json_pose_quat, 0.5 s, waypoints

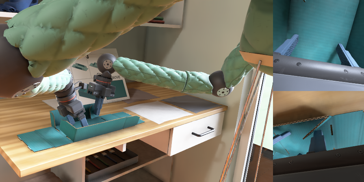R 727 91 839, 3 21 -98, -11 -97 -21, 0. L 689 213 818, -5 -38 -93, -99 12 0, 101. Base. Camera -84 812 1221, 62 -74 -25, -75 -65 7
{"right": {"position": [0.727, 0.091, 0.839], "rotation": [0.105, -0.993, 0.059, -0.008], "gripper": 0.000}, "left": {"position": [0.689, 0.213, 0.818], "rotation": [0.145, 0.651, -0.734, 0.128], "gripper": 0.101}, "base": [0.000, 0.000, 0.000]}

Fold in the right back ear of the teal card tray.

{"right": {"position": [0.697, 0.039, 0.839], "rotation": [0.104, -0.993, 0.062, -0.006]}, "left": {"position": [0.688, 0.213, 0.813], "rotation": [0.145, 0.652, -0.734, 0.126], "gripper": 0.100}}
